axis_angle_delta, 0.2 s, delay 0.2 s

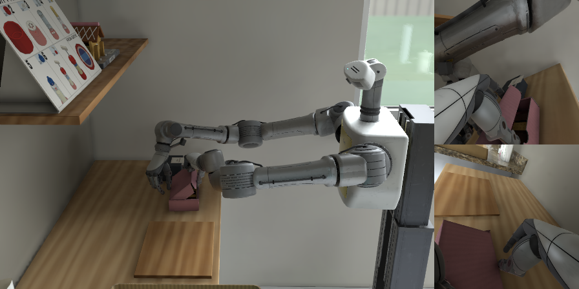R 785 -106 899, -26 -3 -97, 55 82 -17, 8, tips 16 34 134, 17 68 136, 7 47 80, -11 43 71. L 684 -173 933, 27 -35 -90, -55 71 -44, 59, tips 10 1 135, 16 -101 136, 7 -47 73, -11 -45 65. Base. Camera 402 1596 1784, 10 -92 -37, -99 -10 -1

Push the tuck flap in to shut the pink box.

right position: -0.1 0.0 -0.3; rotation: 0.76 0.47 -0.45 0.2; gripper: 1.1; thumb: 0.0 -0.4 0.1; index: 0.0 0.0 0.0; middle: 0.0 0.0 0.0; ring: 0.0 0.0 0.0
left position: 0.2 -0.3 -0.9; rotation: 0.79 0.62 -0.03 8.5; gripper: 4.4; thumb: -0.1 -1.0 0.1; index: 0.2 1.0 0.1; middle: 0.0 -0.1 -0.4; ring: -0.1 -0.1 -0.3
base: 0.0 0.0 0.0
